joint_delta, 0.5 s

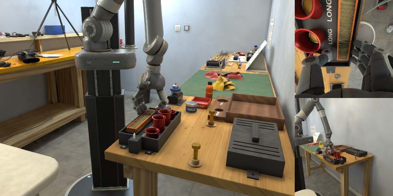R joints -64 33 -18 136 17 22 135, 298 241 72, -3 -9 -100, -41 -91 9, 49, tips 0 -37 176, 30 36 178, 0 35 178, -30 34 177. Torso joints 905. Base. Camera 1283 177 440, -95 5 -30, 6 100 0

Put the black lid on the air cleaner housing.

R518505518499489487515501t500500500i500499500m500500500r500501501 T518 B500500500
